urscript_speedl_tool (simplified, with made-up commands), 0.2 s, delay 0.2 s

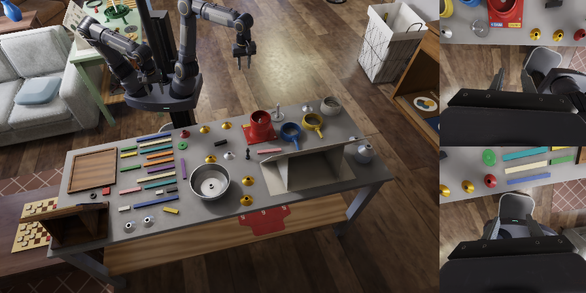R -404 885 1072, 0 100 0, -99 0 -12, 57. L 54 824 1154, -1 100 0, -99 -1 -14, 36. Base. Camera 1151, -6 78 62, 100 8 0

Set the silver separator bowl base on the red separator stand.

right: speedl(in_tool([0.064, -0.138, 0.127, -0.02, -0.03, -0.70]), a=5)
right: rq_move(172)
left: speedl(in_tool([0.101, -0.148, 0.149, 0.00, 0.01, -0.74]), a=5)
left: rq_move(173)
set_base([0.000, 0.000, 0.00])
